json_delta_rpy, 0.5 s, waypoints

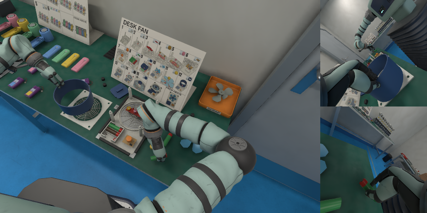R 348 -261 49, 1 -1 -100, -90 -43 0, 4, tips 14 29 104, 14 52 105, 6 38 53. L 541 225 113, -8 -27 -96, 27 92 -29, 0, tips 13 -34 104, 18 -42 105, 3 -43 105. Base. Camera 127 -276 738, 54 7 -84, 19 -98 4

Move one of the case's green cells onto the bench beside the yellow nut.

{"right": {"position": {"x": -4.5, "y": -17.8, "z": -30.7}, "rotation": {"roll": 1.3, "pitch": 1.0, "yaw": 0.0}, "grip": 0.00, "thumb": {"thumb_x": 1.1, "thumb_y": 11.0, "thumb_z": -3.0}, "index": {"index_x": 1.0, "index_y": -11.0, "index_z": -3.0}, "middle": {"middle_x": 0.0, "middle_y": 0.0, "middle_z": -0.1}}, "left": {"position": {"x": 0.3, "y": 0.4, "z": -0.1}, "rotation": {"roll": -0.1, "pitch": 0.1, "yaw": 0.0}, "thumb": {"thumb_x": 5.7, "thumb_y": -36.3, "thumb_z": -23.1}, "index": {"index_x": -4.3, "index_y": 32.7, "index_z": -24.9}, "middle": {"middle_x": 0.9, "middle_y": 18.6, "middle_z": -13.7}}, "base": {"forward": 0.1, "left": -0.1, "turn_left": 0.0}}
